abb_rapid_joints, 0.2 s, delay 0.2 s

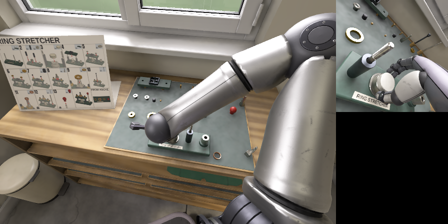R joints 140 32 37 138 79 75 -38, 387 -141 866, 0 1 -100, 66 -75 0, 40, tips 13 11 105, 20 65 105, 5 64 105, -9 35 48. Torso joints 681. Base. Head -20 51. Camera 122 -27 1348, 59 -21 -78, -34 -94 0
MoveAbsJ [140.5,31.9,37.0,138.4,79.0,75.0,-37.5], vmax, fine, tool0;
g_MoveTo 40.4;
Set_thumb [12.6,11.4,104.7];
Set_index [20.1,64.7,105.5];
Set_middle [5.5,64.1,104.5];
Set_ring [-8.6,35.1,48.3];
Set_torso [681.4];
Set_base [0.0,0.0,0.0];
Set_head [-20.1,51.3];

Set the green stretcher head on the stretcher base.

MoveAbsJ [147.5,35.0,39.4,135.0,86.2,76.8,-49.5], vmax, fine, tool0;
g_MoveTo 73.0;
Set_thumb [12.6,-3.6,104.7];
Set_index [20.1,81.7,105.5];
Set_middle [5.5,82.1,105.2];
Set_ring [-8.6,33.5,54.8];
Set_base [-0.1,0.0,0.0];
